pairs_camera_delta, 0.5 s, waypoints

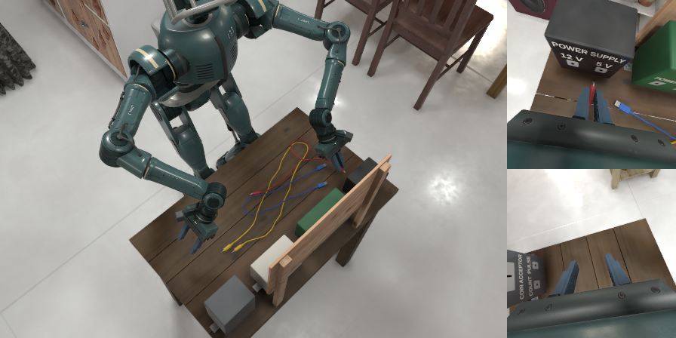R -202 228 1387, -45 73 51, -65 -66 38, 50. L 308 -10 1612, 41 77 49, -72 60 -34, 10. Base. Camera 2246, 0 -50 -87

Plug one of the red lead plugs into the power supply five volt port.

R: position x=+0 y=+0 z=+0 | L: position x=+5 y=+5 z=-1 rotation rx=+0.0 ry=+0.1 rz=+0.1 grip=-10
